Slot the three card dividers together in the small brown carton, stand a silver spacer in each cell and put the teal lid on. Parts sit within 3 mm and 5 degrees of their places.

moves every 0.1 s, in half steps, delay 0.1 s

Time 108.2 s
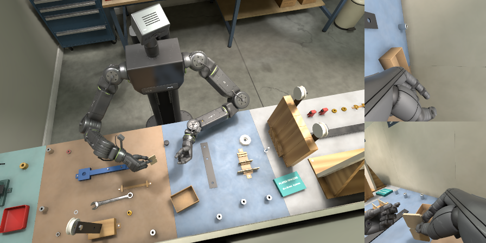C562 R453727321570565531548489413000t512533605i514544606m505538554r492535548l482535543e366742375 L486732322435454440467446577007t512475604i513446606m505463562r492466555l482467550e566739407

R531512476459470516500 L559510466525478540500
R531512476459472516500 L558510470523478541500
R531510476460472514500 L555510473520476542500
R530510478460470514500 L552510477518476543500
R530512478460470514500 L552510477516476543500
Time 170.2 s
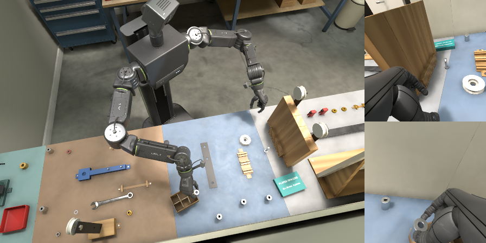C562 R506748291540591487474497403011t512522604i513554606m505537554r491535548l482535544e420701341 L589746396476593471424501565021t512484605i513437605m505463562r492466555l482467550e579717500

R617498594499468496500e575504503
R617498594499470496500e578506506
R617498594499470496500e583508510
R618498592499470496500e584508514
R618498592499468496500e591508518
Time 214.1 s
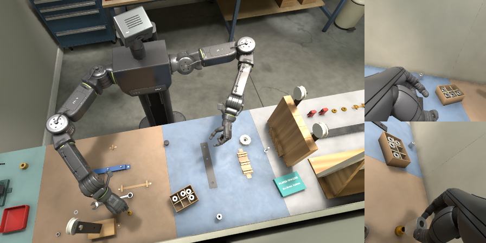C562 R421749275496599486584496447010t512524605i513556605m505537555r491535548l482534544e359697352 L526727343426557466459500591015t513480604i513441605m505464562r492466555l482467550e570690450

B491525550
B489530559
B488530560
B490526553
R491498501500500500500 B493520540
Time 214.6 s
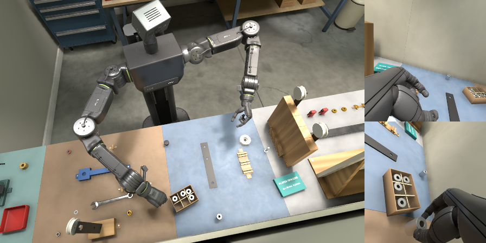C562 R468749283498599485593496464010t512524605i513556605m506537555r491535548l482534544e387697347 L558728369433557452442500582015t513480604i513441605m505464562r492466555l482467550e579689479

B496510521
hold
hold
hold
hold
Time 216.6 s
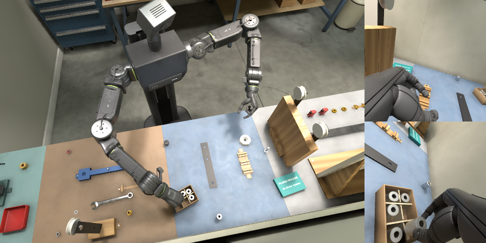C562 R481752281499599485595496468010t514524605i513556605m505537555r492536548l482534544e406700345 L565727377436557449438500578015t513480604i513441605m505464562r492466555l482467550e581690492

R505514483t499508498
R504522487500502500500
R502530492
R499538496
R498540499
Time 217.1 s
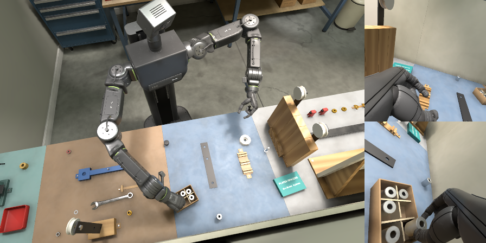C562 R483757278499599485594496467010t512524605i513556605m506537555r492536548l482534544e411703345 L565727377436557449438500578015t513480604i513441605m505464562r492466555l482467550e581690492

R498534499
R497524501
R497514501
R497506501
hold
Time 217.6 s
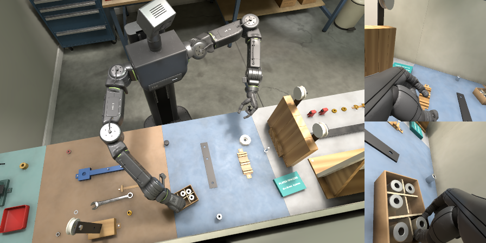C562 R483763278499599485594496467010t512524605i513556605m506537555r492536548l482534544e412707345 L565727377436557449438500578015t513480604i513441605m505464562r492466555l482467550e581690492

hold
hold
R497504501t502506499i501494499
Rt500502500i500498500
Rt500499500i500501500
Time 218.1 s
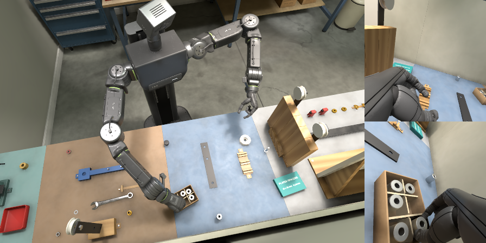C562 R483763278499599485594496467010t512524605i513557606m505537555r492536548l482534544e413707345 L565727378436557449438500578015t513480604i513441605m505464562r492466555l482467550e581690492

Rt500498500i500501500
Rt500497500i500501500
Ri500501500
Rt500497500i500500499
Rt500496501
hold
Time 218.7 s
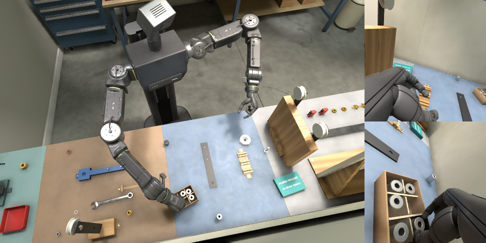C562 R483763278499599485594496467011t511524604i513558605m505537555r492536548l482534544e413707345 L565727378436557449438500578015t513480604i513441605m505464562r492466555l482467550e581690492

Rt500496501i500500501
Ri500500501
R496502501t501496500
R496498501
R496490501t501496500
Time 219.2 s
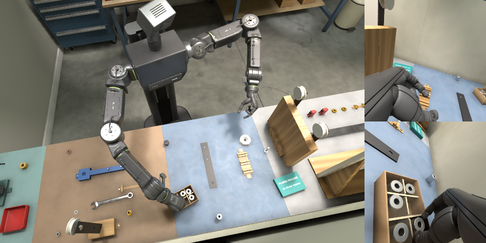C562 R483763278499599485594496467013t512522604i513558606m505537555r492536548l482534544e413707345 L565727378436557449438500578015t513480604i513441605m505464562r492466555l482467550e581690492

R496482501
R495474503
R497472503
R497474503m500500502r500500501l500500501
R499482502t500501500m500500504r500498503l500500502
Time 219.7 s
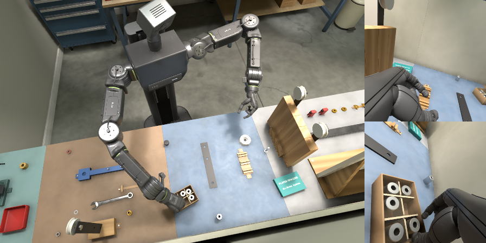C562 R482759278499599485594496467016t512519604i513558606m505537555r492536548l482534544e412705345 L565727377436557449438500578015t513480604i513441605m505464562r492466555l482467550e581690492

R499488502m500500505r500499503l500499502
Rm500500502l501498503
Rt500501500m500500502r500500502l501498503
Rm500500502
Rr500500502
Rm500500502r500500502l500500501
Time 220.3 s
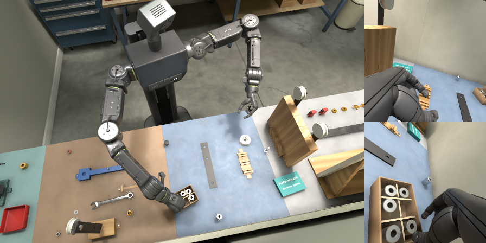C562 R483757278499599485594496467015t513520604i513558606m506537560r492534553l482532548e411704345 L565727377436557449438500578015t513480604i513441605m505464562r492466555l482467550e581690492

R495494503m500500502 L502498507500498500500
R491486501501502498500r500500502e496490499 L509498518500494500500
R480478502501508496500l500501501e482482498 L523498539500488500500
R464472501502516494500 L539498563500480500500
R441476502503526490500 L557496585500472500500
R420482502504536489500 L570496602500466500500
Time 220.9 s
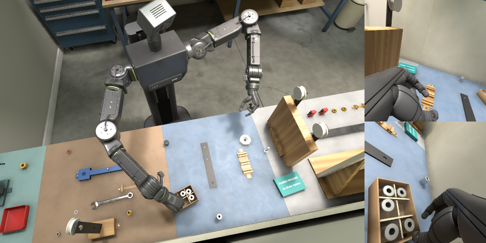C562 R480755278500599486593495464015t513520604i513558606m506537562r492534555l482533550e408702345 L568727382439557446434500575015t513480604i513441605m505464562r492466555l482467550e578683496

R405492501505542485500 L577496608500464500500
R397498501507546485500 L575498608500466500500
R395502500507548483500e410486524 L565500592500470500500
R395504500507548485500e419482529 L549500570500478500500
R395504500505548485500 L532500546502486501500
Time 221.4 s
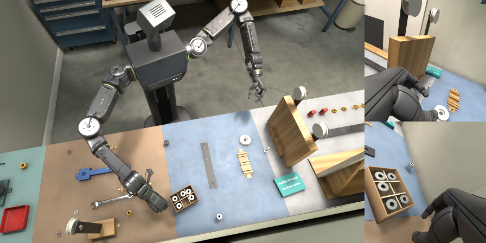C562 R463753277505599488578489439015t513520604i513558606m506537562r492534555l482533550e390698348 L583727401453557433418500558015t513480604i513441605m505464562r492466555l482467550e566679513

R395504500507548485500 L515500526502492501500
R393502499507550483500
R393502499507550483500
R393502499505550483500
R395502500505548485500
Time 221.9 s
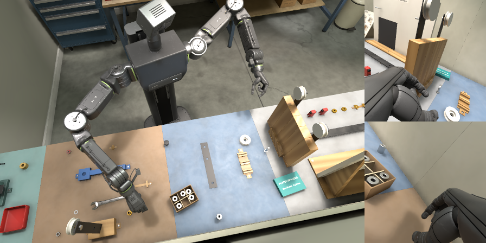C562 R442754277512599490552485416015t513520604i513558606m506537562r492534555l482533550e375697355 L587727407457557430415500552015t513480604i513441605m505464562r492466555l482467550e562679517

R394502502505548485500
R394502502507548485500
R394502502507550485500
R395500500505550485500e457502537
R395500500505550485500e461500536
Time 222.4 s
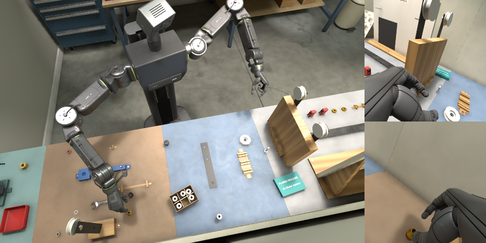C562 R421754277520597488519484403015t513520604i513558606m506537562r492534555l482533550e363698363 L587727407457557430415500552015t513480604i513441605m505464562r492466555l482467550e562679517

R395500500505548485500e464498535
R397502501505548485500
R396502503507548485500
R396504503507550485500
R394504502505550485500
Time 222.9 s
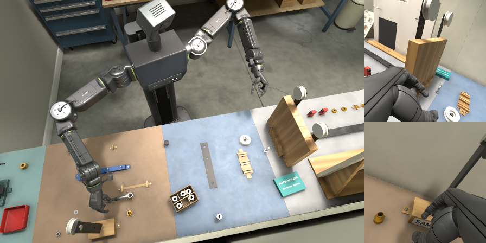C562 R400755276525595484484488402015t513520604i513558606m506537562r492534555l482533550e356699370 L587727407457557430415500552015t513480604i513441605m505464562r492466555l482467550e562679517

R399506501505548485500
R405506501505544485500
R420506502504538489500
R439504501503528490500
R460502500502518494500
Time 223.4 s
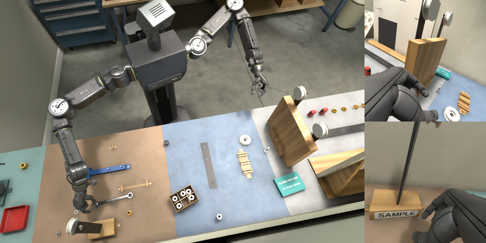C562 R381756276530593479452495412015t513520604i513558606m506537562r492534555l482533550e352699375 L587727407457557430415500552015t513480604i513441605m505464562r492466555l482467550e562679517

hold
hold
hold
hold
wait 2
R501498503
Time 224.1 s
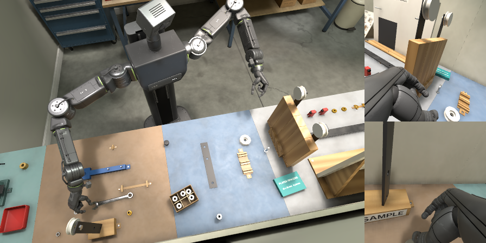C562 R376756276530593477446497416015t513520604i513558606m506537562r492534555l482533550e352700376 L587727407457557430415500552015t513480604i513441605m505464562r492466555l482467550e562679517

L501500503
hold
R501498503
L501498503
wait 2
B500501501
B502508504
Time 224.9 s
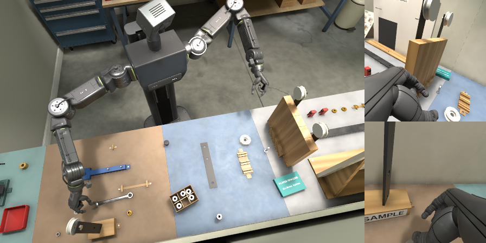C562 R376756276530593477446497416015t513520604i513558606m506537562r492534555l482533550e352700376 L587727407457558430415500552015t513480604i513441605m505464562r492466555l482467550e562679517

B505521510
B509536516
L513506504 B512548522
B513556525
B514558527
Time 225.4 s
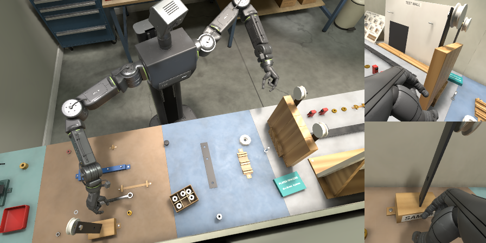C562 R402756275532593479450497413015t513520604i513558606m506537562r492534555l482533550e369700374 L606727417461558428412500547015t513480604i513441605m505464562r492466555l482467550e574680524

B513555525
B511548522
B509538517
B506523511
B503510505
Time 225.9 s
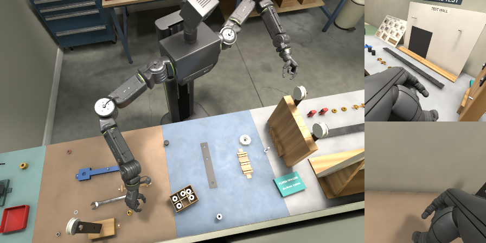C562 R443756277533593481457497410015t513520604i513558606m506537562r492534555l482533550e403700372 L636727435467557425409499540015t513480604i513441605m505464562r492466555l482467550e594679539

B504510506
B509522511
B515536518
B519547523
B521554526
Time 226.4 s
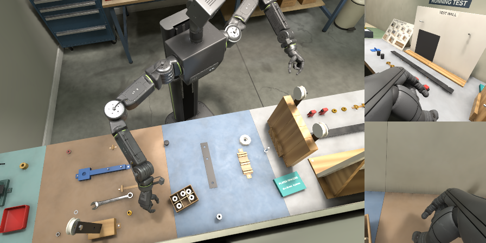C562 R462757276534592483461498408015t513520604i513558606m506537562r492534555l482533550e418700371 L647726442470558424407500536015t513480604i513441605m505464562r492466555l482467550e603679545

B522556527
B521553525
B517544522
B513533516
B508519510
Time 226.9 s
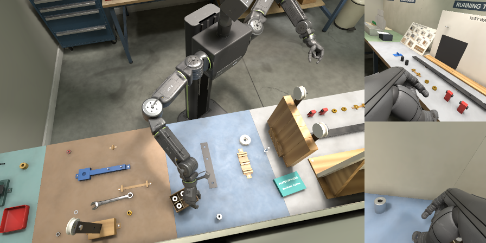C562 R509756280535593486469497405015t513520604i513558606m506537562r492534555l482533550e456700370 L679728462477557421404499528015t513480604i513441605m505464562r492466555l482467550e624679560

hold
L490496497501500498500
hold
hold
hold
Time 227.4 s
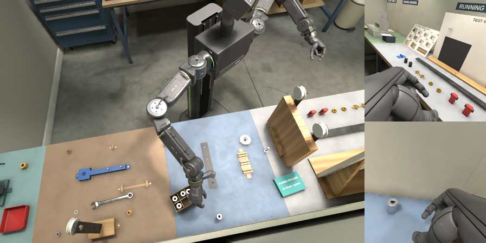C562 R513757280536592487470498405015t513520604i513558606m506537562r492534555l482533550e463700370 L680727464478558421404500527015t513480604i513441605m505464562r492466555l482467550e627679563

hold
hold
hold
hold
L499498502
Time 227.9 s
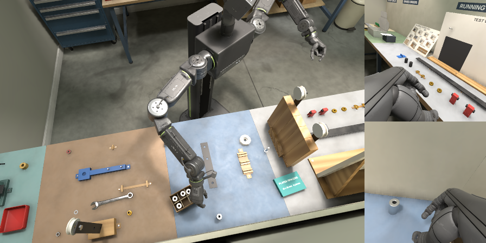C562 R513756281535593486470497405015t513520604i513558606m506537562r492534555l482533550e463700370 L681727464478558421404500527015t513480604i513441605m505464562r492466555l482467550e628679563

hold
hold
hold
R504496495
R514494483
R530492465
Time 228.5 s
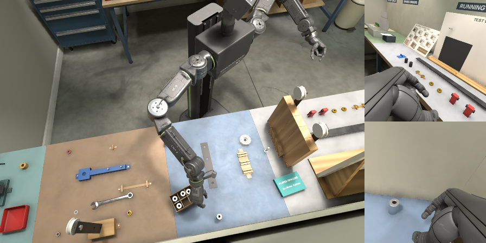C562 R514756280535593486470497405015t513520604i513558606m506537562r492534555l482533550e463700370 L681727464478558421404500527015t513480604i513441605m505464562r492466555l482467550e628679563

R541492450
R550498441
R551504439
R544510449
R531510464
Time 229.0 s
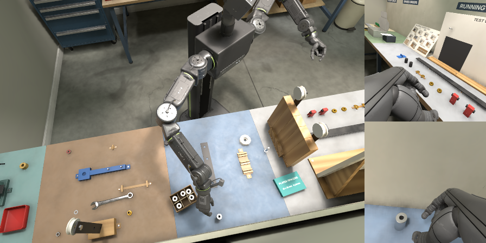C562 R521756271535593487471498404015t513520604i513558606m506537562r492534555l482533550e475700363 L681727464478558421404500527015t513480604i513441605m505464562r492466555l482467550e628679563

R517508480
hold
hold
hold
hold
